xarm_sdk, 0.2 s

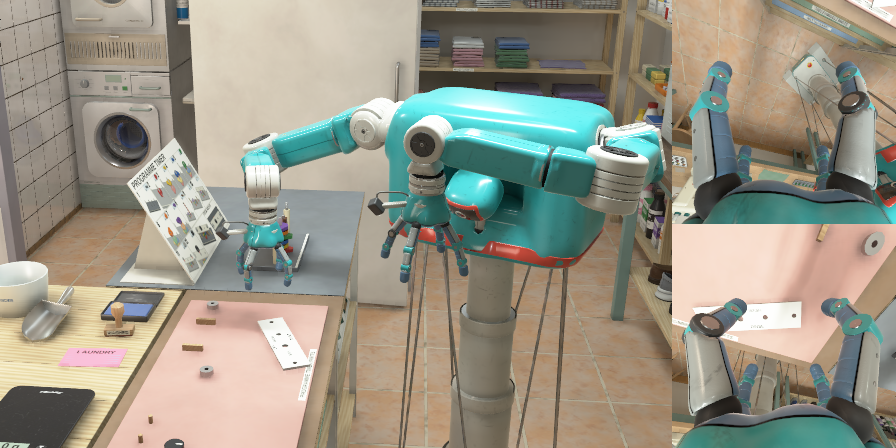R 268 -417 143, 0 -1 -100, -100 -2 0, 102, tips 0 -57 123, 58 0 123, 0 58 123, -58 0 124. L 418 24 329, 0 0 -100, 0 -100 0, 126, tips 0 73 123, 73 0 123, 0 -73 123, -73 0 123. Base. Camera 1643 570 902, -81 -47 -35, -51 86 0
right.set_servo_cartesian([268.4, -417.4, 142.6, -179.8, -0.4, -89.1])
right.set_gripper_position(685)
right.move_thumb(0.0, -57.5, 123.3)
right.move_index(57.6, 0.0, 123.1)
right.move_middle(0.0, 57.5, 123.2)
right.move_ring(-57.8, 0.0, 123.5)
left.set_servo_cartesian([418.5, 24.1, 329.3, 180.0, 0.0, 0.0])
left.set_gripper_position(850)
left.move_thumb(0.0, 72.7, 123.1)
left.move_index(72.8, 0.0, 123.1)
left.move_middle(0.0, -72.8, 123.1)
left.move_ring(-72.8, 0.0, 123.1)
base.move(0.0, 0.0, 0.0)

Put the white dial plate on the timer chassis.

right.set_servo_cartesian([295.8, -370.4, 122.9, -179.7, 0.0, -87.1])
right.set_gripper_position(690)
right.move_thumb(0.0, -57.7, 123.2)
right.move_index(58.0, 0.0, 123.6)
right.move_middle(0.0, 58.2, 123.7)
right.move_ring(-58.1, 0.0, 123.5)
left.set_servo_cartesian([418.5, 24.1, 329.3, 180.0, 0.1, 0.0])
